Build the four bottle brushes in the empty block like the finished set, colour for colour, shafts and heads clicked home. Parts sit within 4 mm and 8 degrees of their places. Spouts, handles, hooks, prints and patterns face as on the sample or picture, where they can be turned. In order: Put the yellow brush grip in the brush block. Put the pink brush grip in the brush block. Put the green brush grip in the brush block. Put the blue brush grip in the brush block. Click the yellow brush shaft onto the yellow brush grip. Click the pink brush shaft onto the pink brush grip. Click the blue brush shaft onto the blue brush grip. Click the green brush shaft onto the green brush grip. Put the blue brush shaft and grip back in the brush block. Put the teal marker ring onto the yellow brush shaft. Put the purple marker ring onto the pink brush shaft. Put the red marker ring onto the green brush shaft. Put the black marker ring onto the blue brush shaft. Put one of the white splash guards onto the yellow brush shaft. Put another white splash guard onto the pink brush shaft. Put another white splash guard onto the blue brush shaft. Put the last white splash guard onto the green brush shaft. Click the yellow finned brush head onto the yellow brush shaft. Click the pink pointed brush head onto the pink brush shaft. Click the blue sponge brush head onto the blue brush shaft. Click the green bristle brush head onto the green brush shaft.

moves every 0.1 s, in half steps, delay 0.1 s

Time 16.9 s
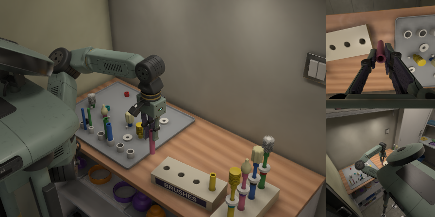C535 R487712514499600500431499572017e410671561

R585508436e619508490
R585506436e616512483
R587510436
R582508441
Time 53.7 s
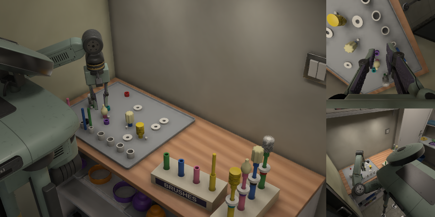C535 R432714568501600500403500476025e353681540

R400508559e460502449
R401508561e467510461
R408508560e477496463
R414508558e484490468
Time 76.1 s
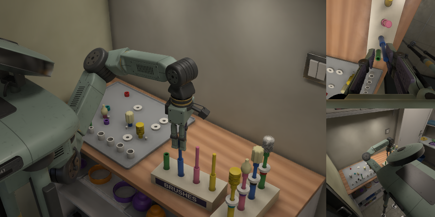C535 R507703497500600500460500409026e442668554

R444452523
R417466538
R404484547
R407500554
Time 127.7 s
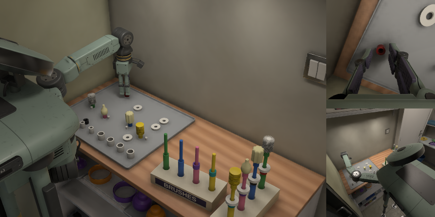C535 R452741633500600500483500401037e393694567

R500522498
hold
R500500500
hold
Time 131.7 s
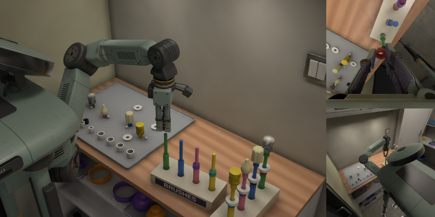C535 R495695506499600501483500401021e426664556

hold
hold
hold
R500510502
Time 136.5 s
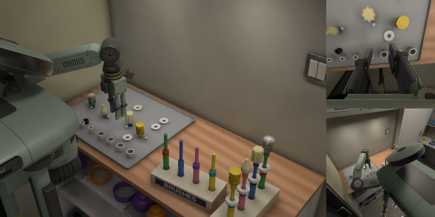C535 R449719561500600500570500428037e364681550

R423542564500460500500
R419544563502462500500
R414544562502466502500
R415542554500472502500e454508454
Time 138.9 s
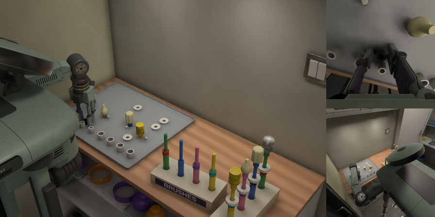C535 R415744584500600500594500466029e341693532

hold
hold
R500498500
R500486500500500500495
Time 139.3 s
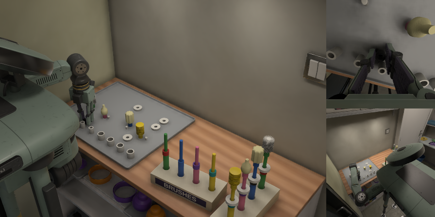C535 R415744584500600500594500466021e341693532

R503470496
R515448487
R530434474500498500500
R550430455500496500500
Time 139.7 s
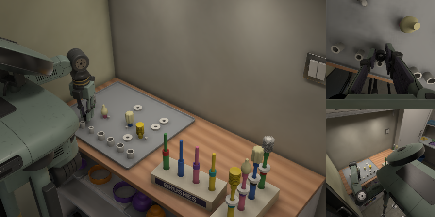C535 R417737583500600501594500466021e342690532

R565434442498494500500
R573442434498492502500
R576450430498492500500e537456518
R581456427498490500500e542480535
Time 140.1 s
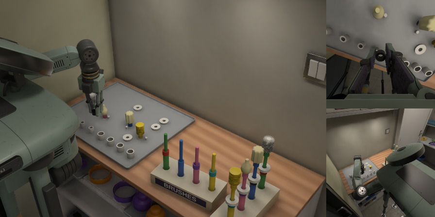C535 R430724570499600501596501470021e348679534

R581460427498490500500e548500553
R580464429498488500500e555502559
R583464427498488498500e567498559
R583464425500488500500e573482550
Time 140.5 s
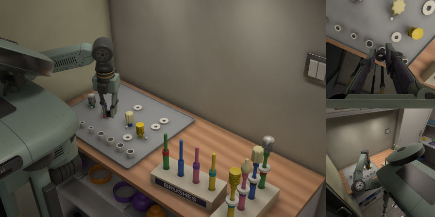C535 R446715555500600500598501478021e358676542

R583466425500488500500e582478548
R581464427498486500500e585464532
R583464427498486498500e590466529
R583464427498486498500e599468527
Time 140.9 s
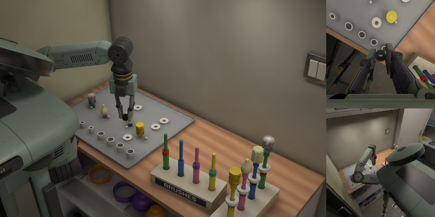C535 R463708540499600500599501487021e375671551

R583464425500486498500e612484533
R581466427500486500500e620492531
R583464425500488500500e626492522
R583466427498488500500e623486507
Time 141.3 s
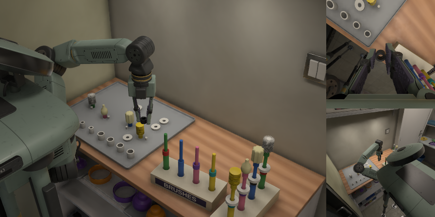C535 R480700524499600501600501497021e397666557

R581468427498490498500e621490497
R583470425500490498500e625494489
R583476427500492498500e621494480
R575486434500494498500e603496477
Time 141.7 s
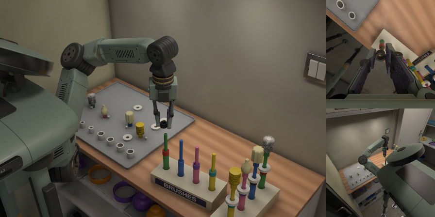C535 R496694508499600500600501504021e424664556

R560498445498496498500e588510481
R538510465e557516491
R517520485e525514499
R505516495500500500500e506506501
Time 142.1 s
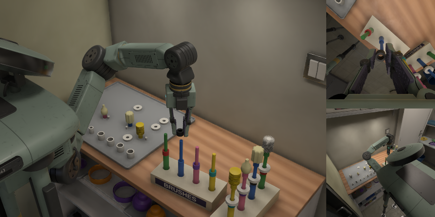C535 R507694498500600500600500507021e442665552

Re502502502
hold
hold
R500510500
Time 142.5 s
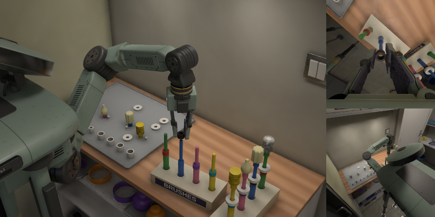C535 R508695498500600500600500507021e443665552

R502518500
R502522500
R500524500
R500530500
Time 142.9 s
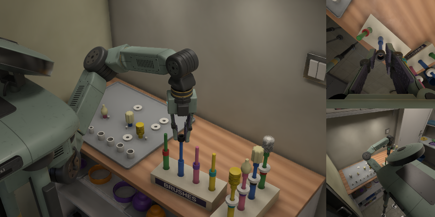C535 R508699498500600500600500507021e443667553

R500538500
R500552500
R498564500
R500566500e501532516
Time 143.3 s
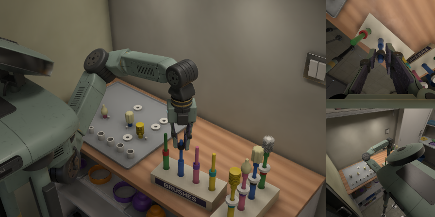C535 R508708498500600500600500507021e442669555

R500556500e503530515
R500542500
R500528500
R500514500
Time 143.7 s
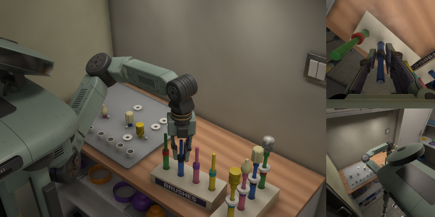C535 R508719498500600500600500507021e443675558

hold
hold
R500502500500500500531
hold
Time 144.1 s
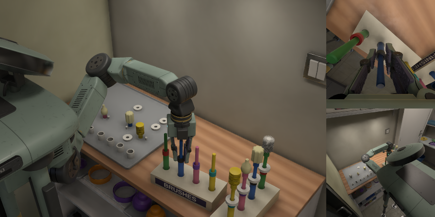C535 R508720498500600500600500507021e443675558

R500502500
hold
hold
hold
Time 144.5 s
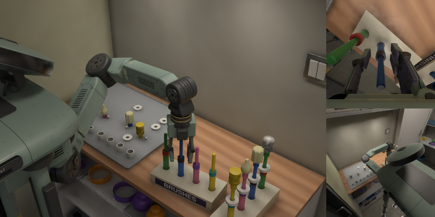C535 R508720498500600500600500507048e443676558

hold
hold
R500492500
R500478500
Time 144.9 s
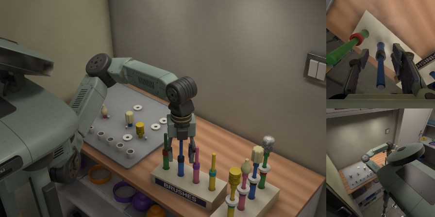C535 R508720498500600500600500507052e443676558

R500456500
R502434502
R505428513
R510440531
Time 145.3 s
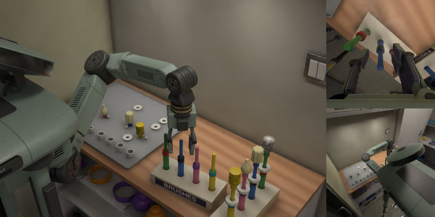C535 R508709498500600500600500507052e442672556

R514464558e491504504
R519490586e484522517
R515512603e474532525
R508526610e465536530
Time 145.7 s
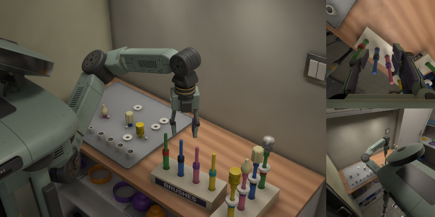C535 R511703512500600500600500507052e440672557

R495534611e457540530
R483538613
R472538606e434520521
R460536602e423506515
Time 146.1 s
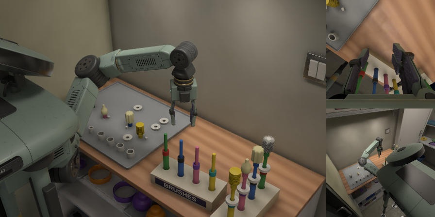C535 R510710535500600499600500507052e432680563

R453536600e424512513
R447536595e426524513
R442538594e418508503
R437536589e421504498
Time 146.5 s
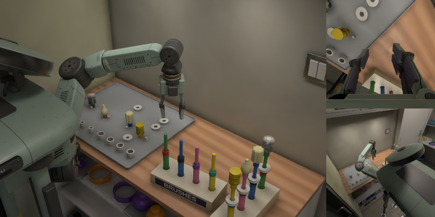C535 R500718556500600500600500507052e416683566

R433534588
R430538590
R433538588e434514494
R433536586e439498487
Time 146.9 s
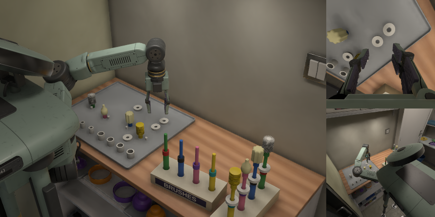C535 R486726574500600500600500507052e401686566

R432536590
R437536589
R443536588
R450532584
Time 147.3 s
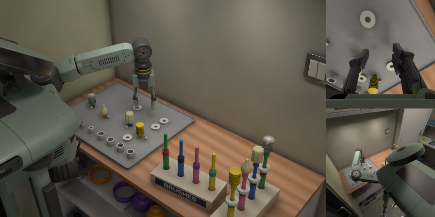C535 R473733593500600500600500507052e390688565

R463526570
R475518550
R488510528
R496504511
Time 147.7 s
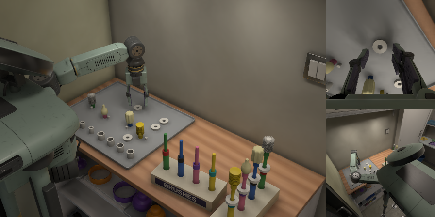C535 R466738606500600500600500507052e387692565

hold
hold
hold
hold
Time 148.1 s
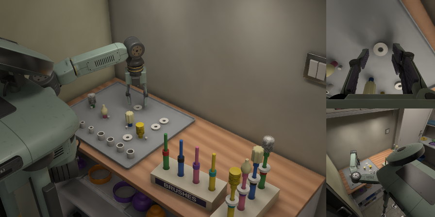C535 R466739607500600500600500507052e387693565

R500510498
R498522498
R498530500
R500528500
